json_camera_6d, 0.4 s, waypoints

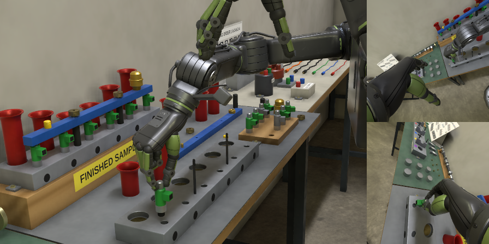R -44 114 944, 3 95 30, -81 20 -55, 1, tips 15 36 124, 16 59 125, 7 45 63, -10 44 56, -22 42 51. L 93 -105 718, 4 95 31, 97 3 -24, 96, tips 15 12 123, 21 -106 124, 4 -106 125, -13 -107 122, -28 -104 102. Base. Camera 519, -4 -95 -30
{"right": {"position": [-0.044, 0.114, 0.944], "rotation": [0.589, 0.221, -0.777, -0.807, 0.201, -0.555], "gripper": 0.001, "thumb": [0.015, 0.036, 0.124], "index": [0.016, 0.059, 0.125], "middle": [0.007, 0.045, 0.063], "ring": [-0.010, 0.044, 0.056], "little": [-0.022, 0.042, 0.051]}, "left": {"position": [0.093, -0.105, 0.718], "rotation": [0.237, -0.307, 0.922, 0.971, 0.031, -0.239], "gripper": 0.096, "thumb": [0.015, 0.012, 0.123], "index": [0.021, -0.106, 0.124], "middle": [0.004, -0.106, 0.125], "ring": [-0.013, -0.107, 0.122], "little": [-0.028, -0.104, 0.102]}, "base": [0.000, 0.000, 0.000]}

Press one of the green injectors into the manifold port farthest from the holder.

{"right": {"position": [-0.039, 0.123, 0.943], "rotation": [0.606, 0.207, -0.768, -0.795, 0.208, -0.570], "gripper": 0.000, "thumb": [0.017, 0.050, 0.120], "index": [0.019, 0.046, 0.121], "middle": [0.006, 0.045, 0.063], "ring": [-0.010, 0.044, 0.056], "little": [-0.021, 0.042, 0.051]}, "left": {"position": [0.093, -0.105, 0.719], "rotation": [0.237, -0.307, 0.922, 0.971, 0.032, -0.239], "gripper": 0.096, "thumb": [0.015, 0.012, 0.123], "index": [0.021, -0.106, 0.124], "middle": [0.004, -0.106, 0.125], "ring": [-0.013, -0.107, 0.122], "little": [-0.028, -0.104, 0.102]}, "base": [0.000, 0.000, 0.000]}
